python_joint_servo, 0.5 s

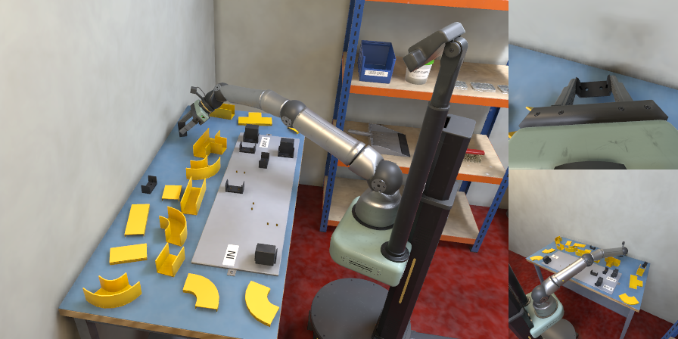R joints 4 66 -16 36 64 56 103, 881 -2 66, 58 51 -64, 67 -74 2, 62. Torso joints 397. Base. Camera -139 1255 980, 39 -72 -58, -87 -49 3
arm.servo_j([0.078, 1.161, -0.274, 0.632, 1.118, 0.981, 1.798])
arm.gripper.move(0.062)
torso.move(0.397)
base.move(0.000, 0.000, 0.000)

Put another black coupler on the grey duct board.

arm.servo_j([0.028, 0.897, -0.291, 0.980, 1.026, 1.232, 1.495])
arm.gripper.move(0.054)
